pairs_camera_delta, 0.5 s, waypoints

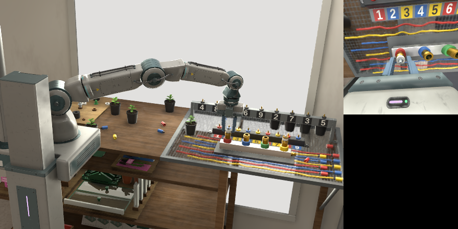R 250 63 2001, -3 92 39, 97 13 -21, 34. Base. Camera 962, 3 -92 -40

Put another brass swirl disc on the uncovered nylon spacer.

position x=-8 y=-26 z=-5 grip=+1 | base forward=+0 left=+0 turn_left=+0.0
